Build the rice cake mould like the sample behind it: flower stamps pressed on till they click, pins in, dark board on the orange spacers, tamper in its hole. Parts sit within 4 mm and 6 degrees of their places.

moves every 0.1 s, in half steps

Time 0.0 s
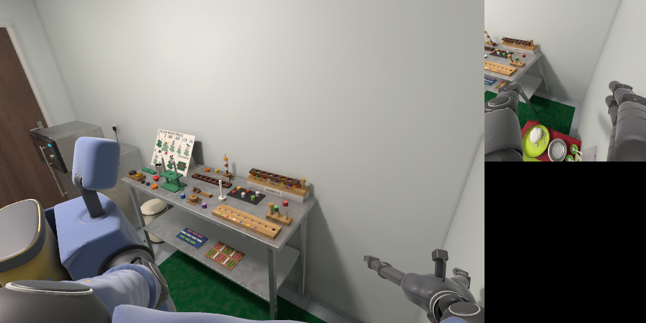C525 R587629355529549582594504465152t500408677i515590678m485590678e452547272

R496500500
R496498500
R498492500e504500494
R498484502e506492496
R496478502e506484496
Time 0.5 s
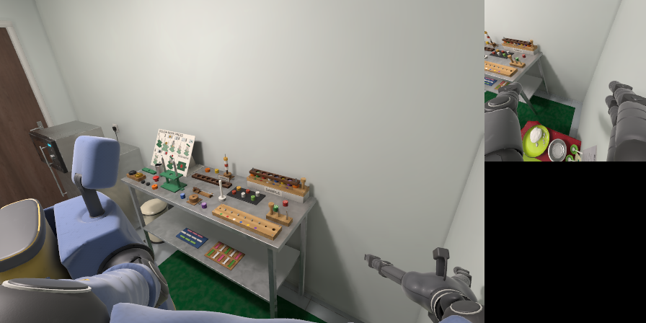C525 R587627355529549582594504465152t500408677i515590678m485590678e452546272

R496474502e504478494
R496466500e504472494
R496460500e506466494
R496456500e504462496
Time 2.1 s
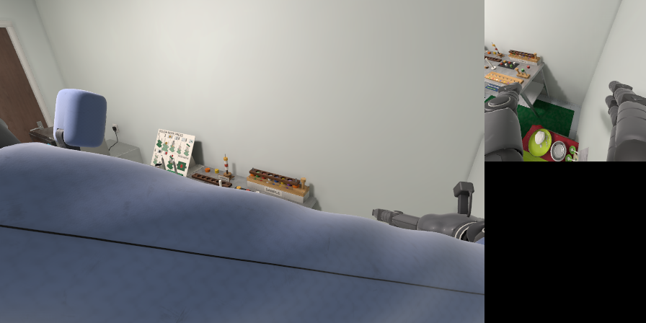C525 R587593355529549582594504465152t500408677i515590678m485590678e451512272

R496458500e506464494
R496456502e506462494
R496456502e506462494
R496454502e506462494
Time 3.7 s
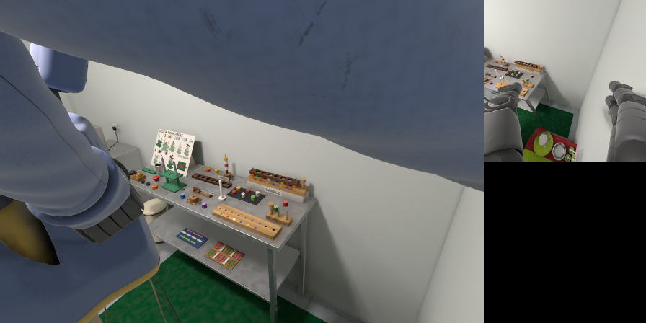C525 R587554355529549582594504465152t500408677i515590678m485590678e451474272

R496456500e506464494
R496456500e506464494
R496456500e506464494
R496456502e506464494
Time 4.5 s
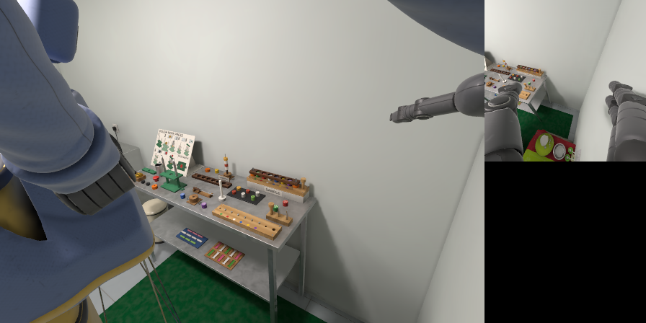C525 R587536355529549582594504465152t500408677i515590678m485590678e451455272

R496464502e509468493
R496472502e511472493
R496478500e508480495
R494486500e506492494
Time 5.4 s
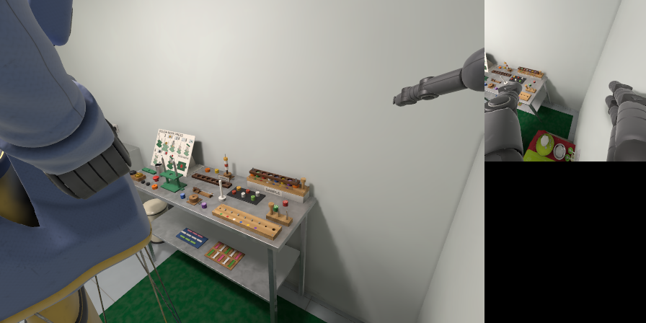C525 R587529355529549582594504465152t500408677i515590678m485590678e451447272

hold
B500502500
B499507500
B497513500
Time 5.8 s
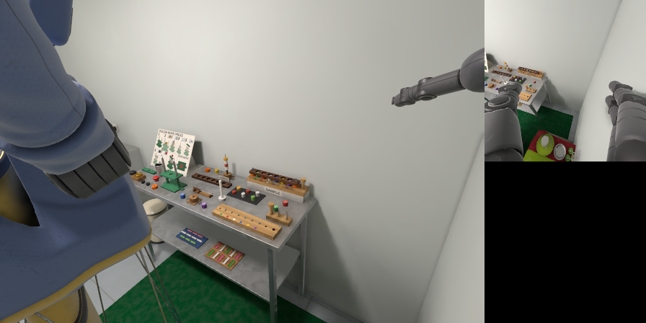C525 R586529356529549582593504465152t500408677i515590678m485590678e450447273

B495519500
B494526500
B493532500
B492538500
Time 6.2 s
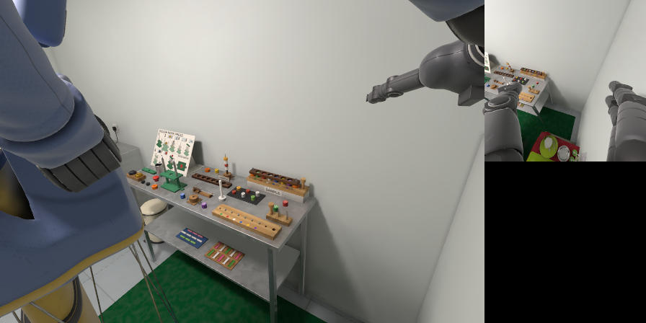C525 R576529364529549582594504465152t500408677i515590678m485590678e442447280

B491544501
B490549501
B489553500
B488558500
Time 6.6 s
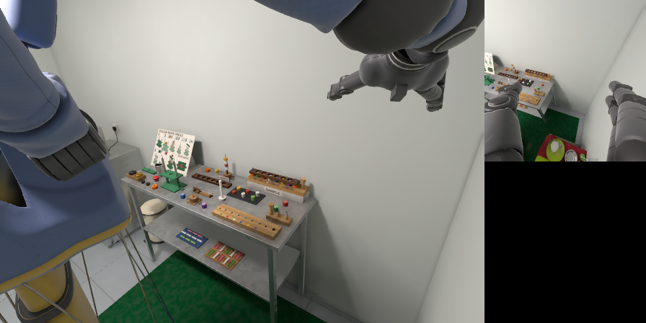C525 R560529378529549582594504465152t500408677i515590678m485590678e427447293

B487562500
B486565500
B485568500
B485570501
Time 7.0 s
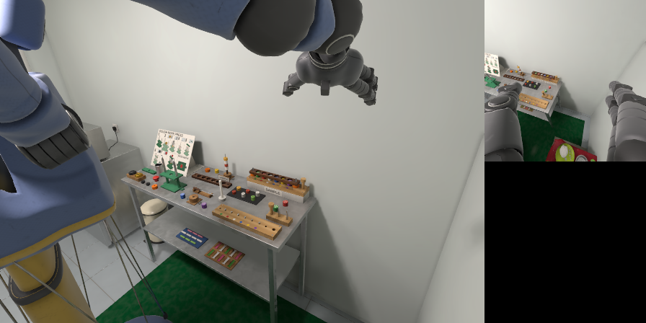C525 R539529396529549582594504465152t500408677i515590678m485590678e406447311

B485573501
B484574500
B484574500
B484575501
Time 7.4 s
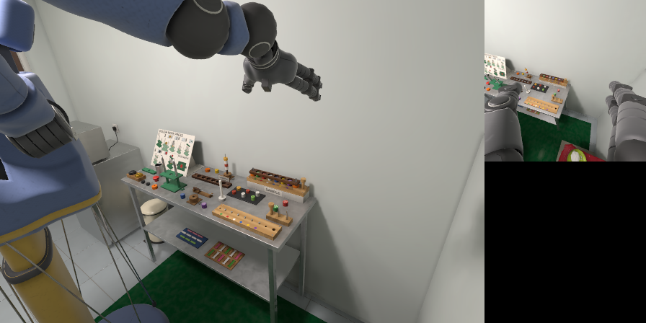C525 R515529418529549582594504465152t500408677i515590678m485590678e383447332

B484574501
B484574500
B485571500
B486569500
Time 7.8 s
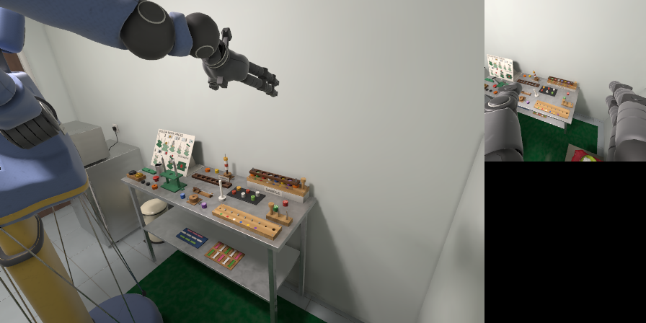C525 R491529438529549582594504465152t500408677i515590678m485590678e359447352

B486567500
B486564500
B487561501
B488556501
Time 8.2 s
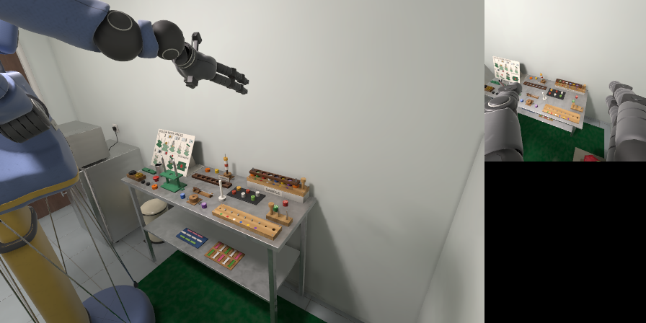C525 R470529456528549582594504465152t500408677i515590678m485590678e338447370

B489552500
B490547500
B491541500
B492535500
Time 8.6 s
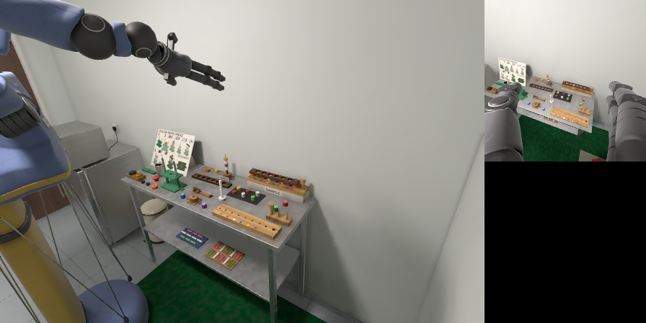C525 R452526468529549582594503465152t500408677i515590678m485590678e323448383

B493530500
B495524501
B497517500
B498510500
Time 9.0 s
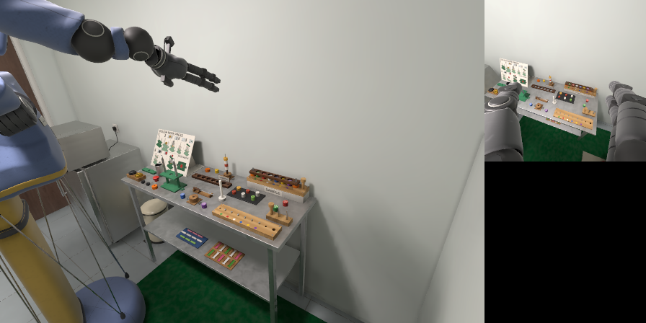C525 R449529475528549582594504465152t500408677i515590678m485590678e320450390

hold
hold
hold
hold
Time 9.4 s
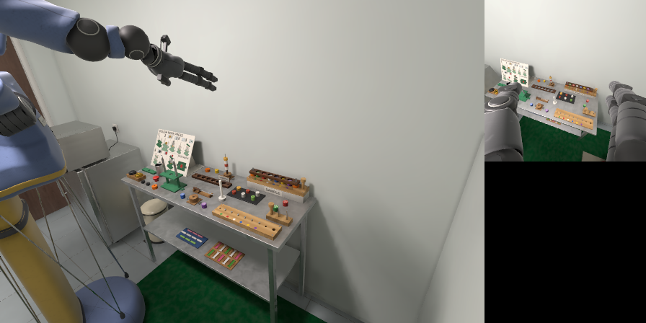C525 R447528474529549582594504465152t500408677i515590678m485590678e317449391

hold
hold
hold
hold
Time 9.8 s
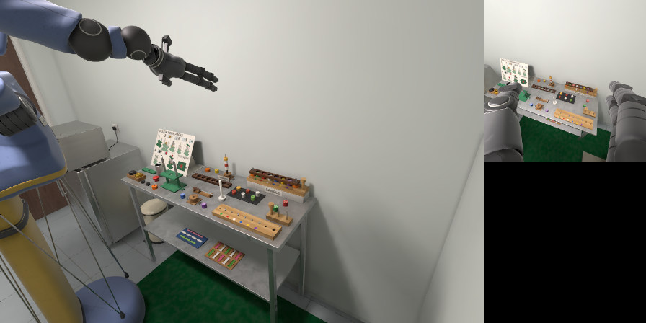C525 R447528475528549582594504465152t500408677i515590678m485590678e317449391

hold
hold
hold
hold
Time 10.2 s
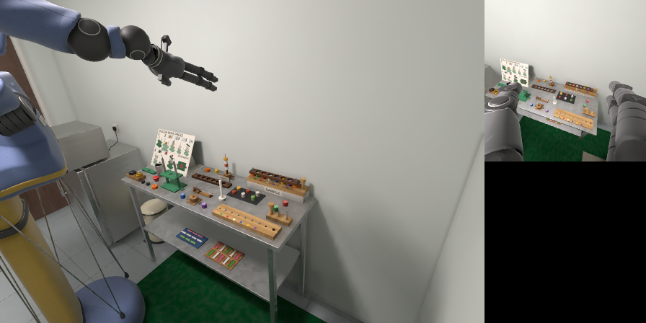C525 R447528475528549582594504465152t500408677i515590678m485590678e317449391

R506506498
R508508495502502500500
R511510491502504500500
R513512485502506502500e477506482
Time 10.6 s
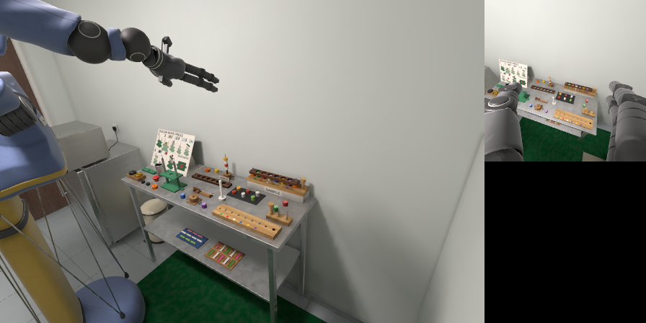C525 R448529474530548582593504464152t500408677i515590678m485590678e317450390

R517516481504506502500e478512478
R520520479504508502500e480516474
R522524476504508502500e480518472
R524526474506510502500e480522470
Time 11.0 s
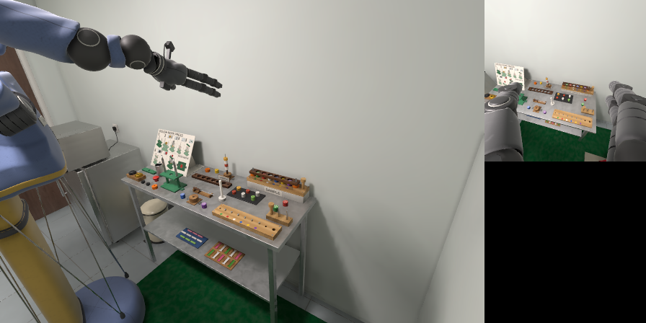C525 R451532469534546582591507459152t500408677i515590678m485590678e317454386

R526530472506512502500e480526470
R528534470506514502500e481530466
R529538466506514504500e481532464
R531542466508514505500e485536463
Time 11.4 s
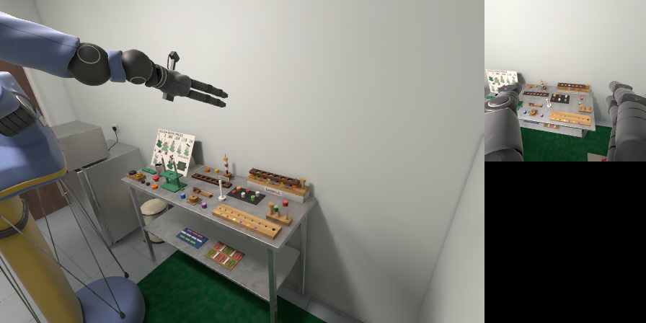C525 R457539463540543581586511451152t500408677i515590678m485590678e318462379

R533550464508516505500e487540463
R535554467508516505500e487544463
R535560467508518507500e489548463
R536564471507518509500e491552463
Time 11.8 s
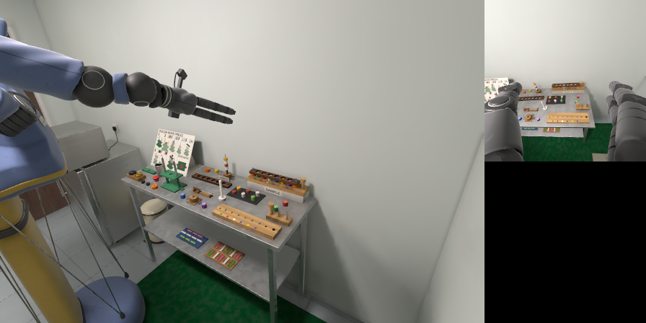C525 R463549455548540578579518442152t500408677i515590678m485590678e320473372

R536570473507518509500e495554463
R536576475507518509500e497556466
R536582479505518510500e500560468
R535586485505516510500e504564470
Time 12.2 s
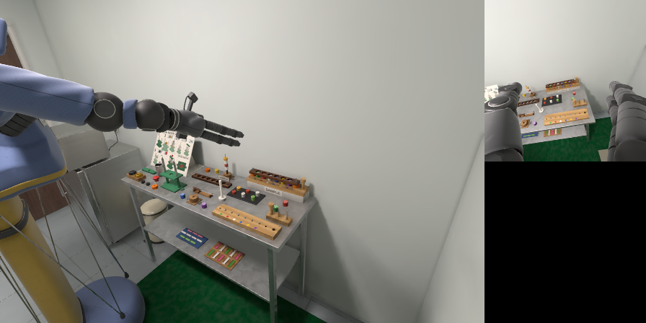C525 R470565451554540574571527434152t500408677i515590678m485590678e323487365

R537590491505516510500e506564472
R534596497505516512500e510564477
R534598505505516512500e514566481
R533598513503516512500e517566485
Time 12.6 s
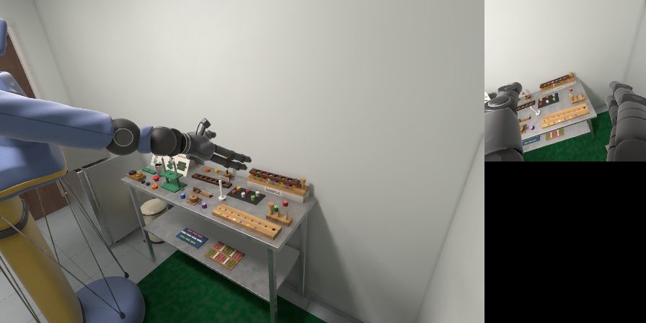C525 R477584451558542570560535429152t500408677i515590678m485590678e329504361

R531600520501514512500e523566490
R528602526501512514500e523566492
R527602534499512514500e528564498
R525602544499510514500e534562505
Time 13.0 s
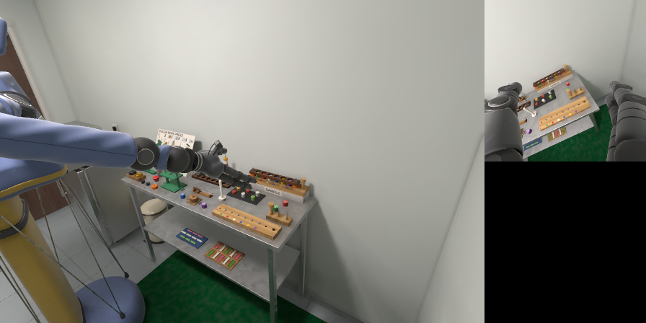C525 R482604457560547565551541424152t500408677i515590678m485590678e338520360

R522598552497508514500e535558509
R522596558495508514500e535558511
R519592562495508514500e537556515
R517588569493506512500e542552521
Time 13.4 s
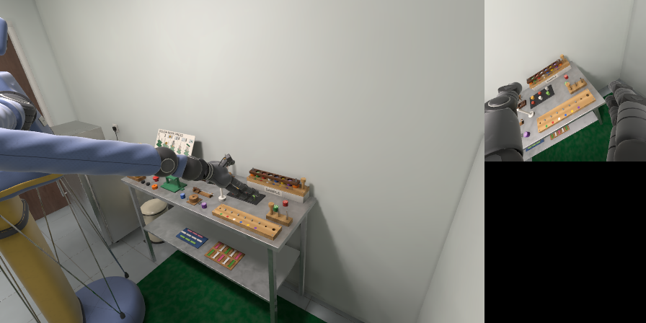C525 R486624470558554561543543421152t500408677i515590678m485590678e348535364

R514582573491504511500e544548525
R514576579491502511500e548544530
R512570581489502509500e548538534
R510562583487500507500e547532538
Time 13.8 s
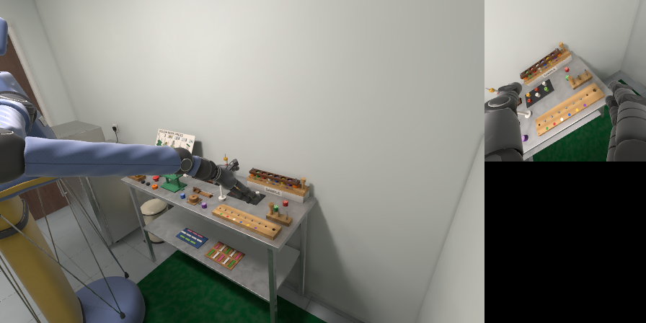C525 R487638486555562556539540417152t500408677i515590678m485590678e361546372

R508558581487500507500
R508550583487498507500
R508542581486498505500
R508534581484498503500e550510548
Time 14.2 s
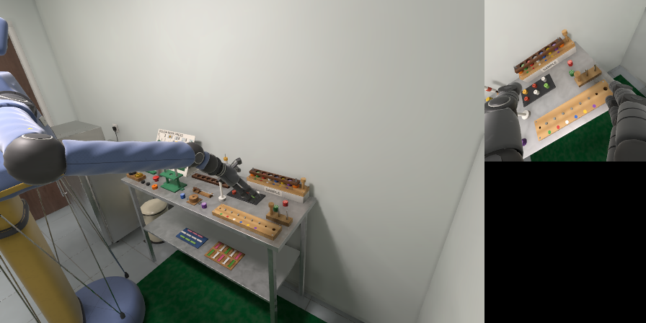C525 R488648503552569551539534415152t500408677i515590678m485590678e372554383

R506530579484496503500e550500552
R508524583482496501500e554494558
R507522595478494500500
R509512589478494498500
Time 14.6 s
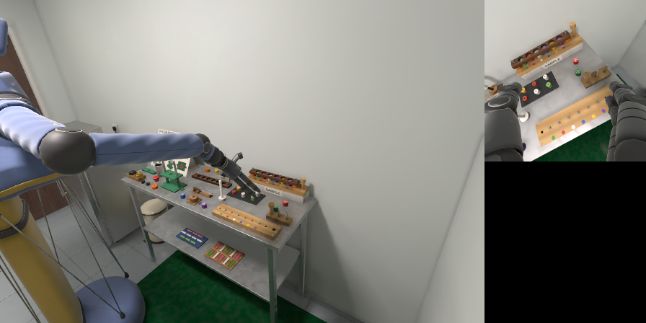C525 R489650519550574544542523413152t500408677i515590678m485590678e383555395

R511508567480496498500e542492555
R513506535480500496500e531486543
R517500519480502494500e525480534
R517500509482504495500e522480532
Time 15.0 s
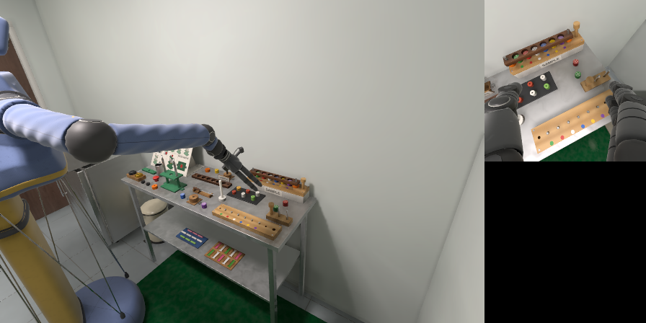C525 R491651526553578534543510410152t500408677i515590678m485590678e392554406

R519496510482504495500e521478534
R521496510482504495500e522478532
R521492508482504495500
R520488506484502495500
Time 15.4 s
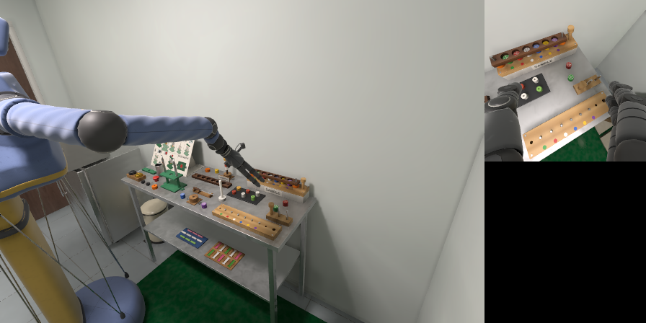C525 R495648528557579523541497409152t500408677i515590678m485590678e397550414

R518486503484502495500e514478523
R518486501487502493500e512474521
R520486504487502493500e512476523
R516488501488502495500e509484517
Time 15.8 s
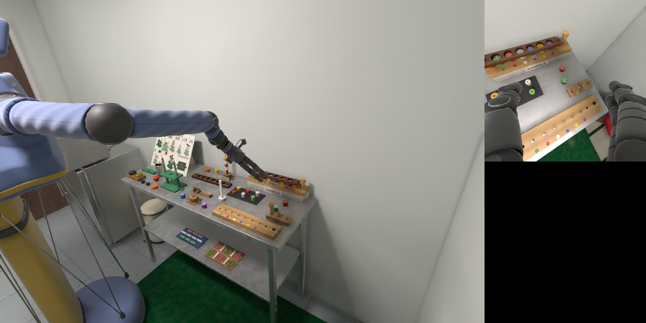C525 R498644528561578515540486409152t500408677i515590678m485590678e400546420

R516484501490502495500e509480515
R514490499490502495500e505482512
R514488501492502495500
R512490501492502495500
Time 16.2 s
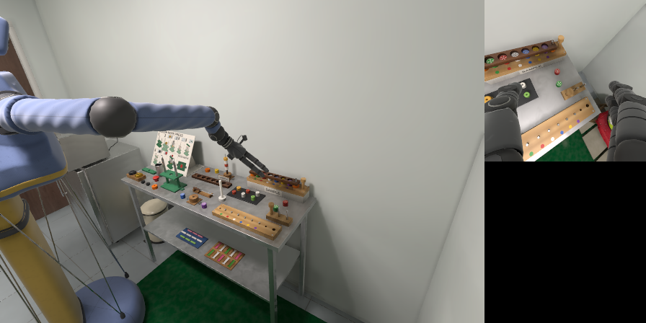C525 R500640528564576510538480410152t500408677i515590678m485590678e401543424

R508498499
R510496501496500498500
R508498501
R506502500498500498500
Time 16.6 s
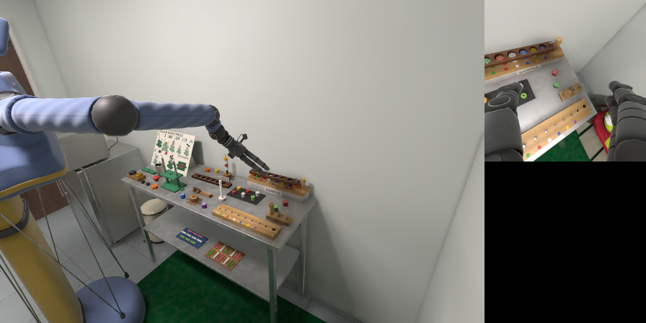C525 R501638528565576508537477410152t500408677i515590678m485590678e402543426

hold
hold
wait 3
R504508500
R506510498
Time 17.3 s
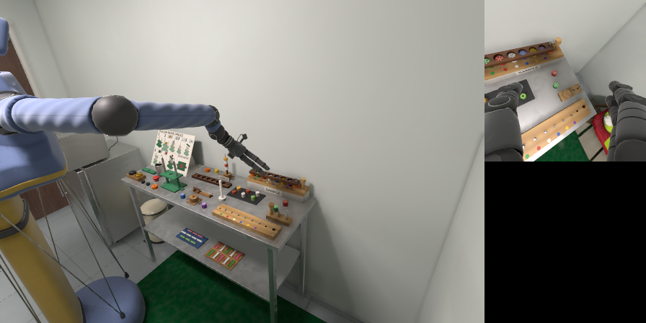C525 R502638528566575507537476410152t500408677i515590678m485590678e402543426

hold
hold
hold
R518506503500498506500t500507500i500494500m500494500
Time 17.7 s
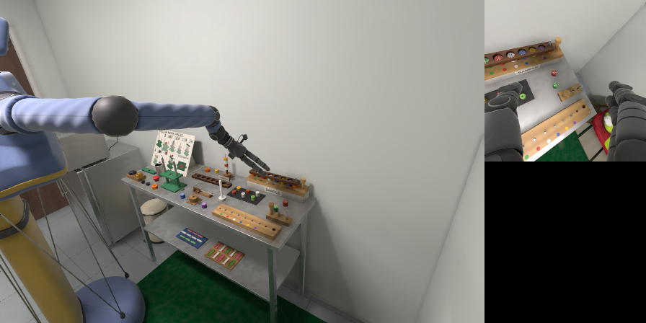C525 R502639528566575507537476410152t500408677i515590678m485590678e402543426

R532512504497496514500t500512500i500488500m500488500
R542542507497494518500t500511500i500489500m500489500e517494539
R544576505497492518500t500509499i500490499m500490499
R546594506497492518500t500507500i500489500m500489500
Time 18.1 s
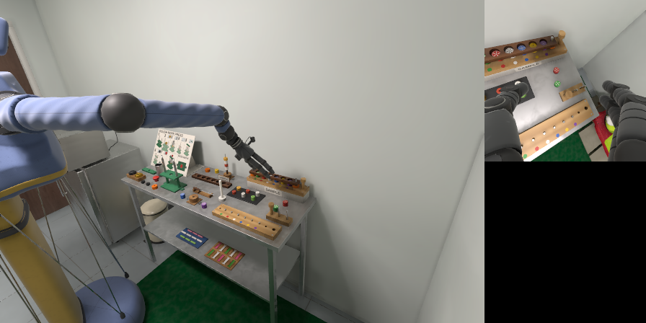C525 R509646529557582508544479413133t500421677i515577678m485577678e406543435

R546598504495492518500t500506500i500489500m500489500
R548596506494490520500t500506500i500488500m500488500
R546594506494490520500t500507500i500489500m500489500
R546590506495490518500t500507500i500489500m500489500
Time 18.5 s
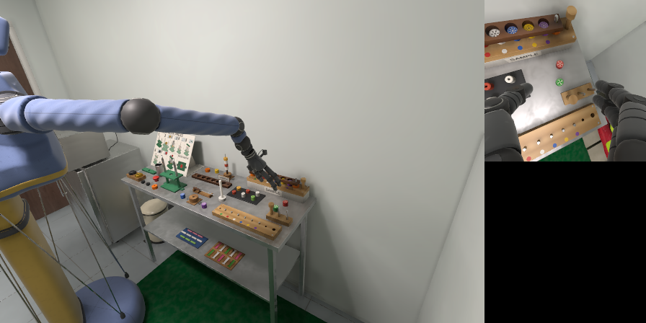C525 R518666531543590508552482416111t500430677i515563678m485563678e411551451

R546586506495492516500t500508500i500488500m500488500
R540572507495494514500t500508500i500488500m500488500
R532556506497496510500t500509500i500488500m500488500e510522579
R522538502498496506500t500509500i500488500m500488500e504504554
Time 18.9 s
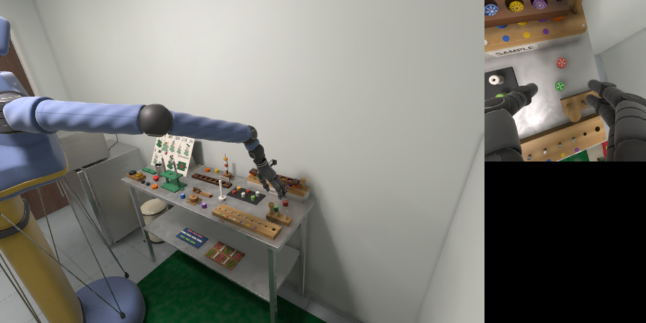C525 R525682532533594507558486420087t500439677i515549678m485549678e413560471

R516526499498498504500t500509500i500488500m500488500e503502540
R510518499t500509500i500488500m500488500
R508514501498500502500t500511500i500488500m500488500
Rt500511500i500494500m500494500
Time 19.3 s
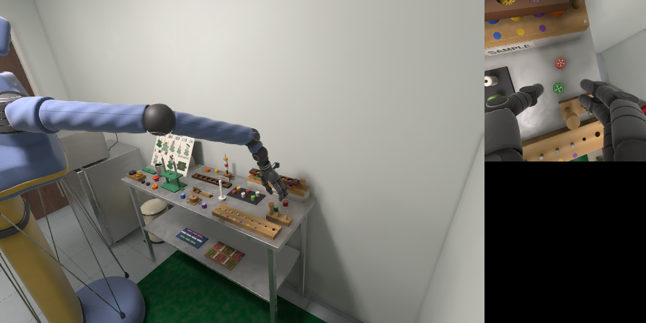C525 R527685532531595507559487420062t500451677i515535678m485535678e413561478

R506510502t500512500i500495500m500495500
Rt500512500
Rt500503499i500497499m500497499
Rt500513496i500489497m500489497
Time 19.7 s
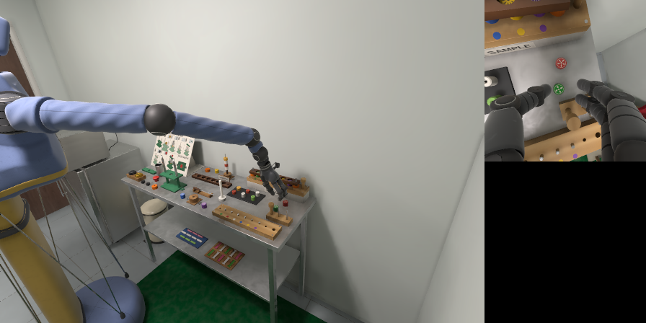C525 R527685533530595506559486421045t500463677i515530678m485530678e413562480

Rt500503499i500498499m500498499
R504508500t500512497i500493498m500493498
R502526502t500498501i500504501m500504501
R500546504500498500500t500499502i500505502m500505502
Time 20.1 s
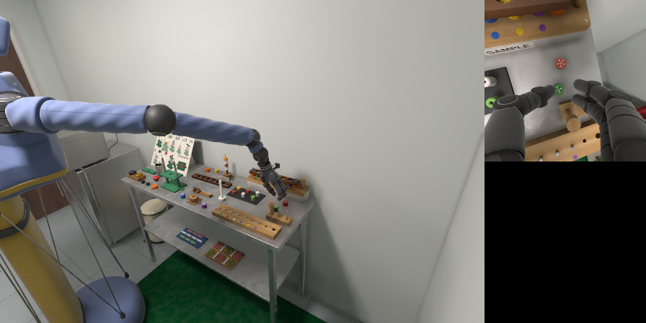C525 R527687533530595506559486421029t500472674i515524676m485524676e413563480

R498564506i500506502m500506502
R500570506t500502501i500498501m500498501
R502564502t500511500i500490500m500490500
R502552500t500502499i500498499m500498499
